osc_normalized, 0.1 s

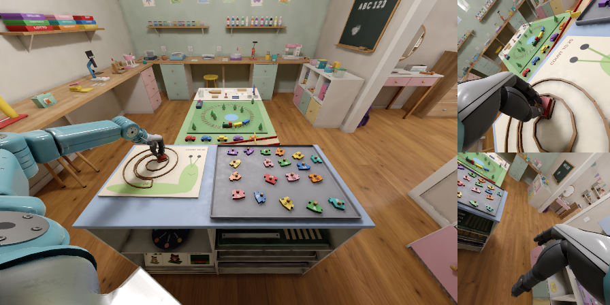R 311 -481 352, 0 0 -100, 100 0 0, 96, tips 15 -12 123, 21 106 124, 4 106 125. L 493 606 41, -6 0 -100, -95 -31 6, 4, tips 15 -35 124, 23 -55 125, 7 -54 125. Base. Head 29 41. Camera 176 42 528, 66 37 -65, 49 -87 0

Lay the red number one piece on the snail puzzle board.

[0.000, 0.000, 0.000, 0.000, 0.000, 0.000, -1.00, 0.000, 0.000, 0.000, 0.000, 0.000, 0.000, 0.000, 0.000, 0.000, -0.003, 0.002, -0.009, 0.000, -0.024, 0.001, 1.00, 0.000, 0.000, 0.000, 0.000, 0.000, 0.000, 0.000, 0.000, 0.000, 0.000, 0.000, 0.000, 0.000, 0.000]
